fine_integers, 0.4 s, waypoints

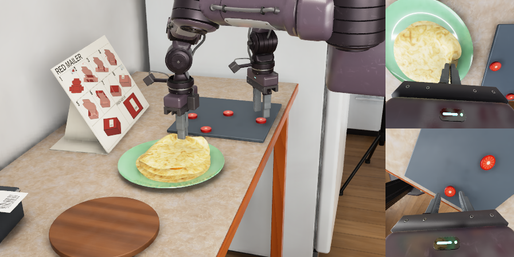R 374 -318 48, 0 0 -100, 68 -73 0, 45. L 517 -61 62, 0 0 -100, -3 -100 0, 3. Base. Camera -18 1105 644, 36 -84 -41, -92 -38 -3
37394,-31820,4802,-29198,-11551,19,4540,51745,-6064,6248,-31365,472,9,338,0,0,0

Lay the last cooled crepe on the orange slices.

37433,-31678,4830,-29200,-11558,28,4540,51825,-5158,4199,-31363,480,37,938,-8,-8,3
